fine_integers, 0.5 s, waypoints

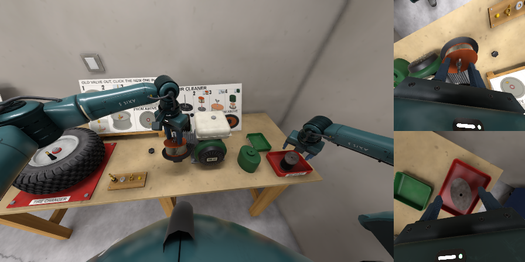R 462 -506 106, 21 -27 -94, -76 -65 1, 85. L 487 48 221, 2 1 -100, 58 82 1, 42. Base. Head -5 42. Camera 113 -8 592, 74 -7 -67, -9 -100 0
46228,-50588,10595,26759,-12338,4632,8465,48675,4835,22135,9487,29812,149,4208,0,0,0,-900,7320

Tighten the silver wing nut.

46227,-50588,10597,26760,-12337,4631,8465,48609,4846,22162,-9194,29909,-10,4196,-11,11,1,-904,7312
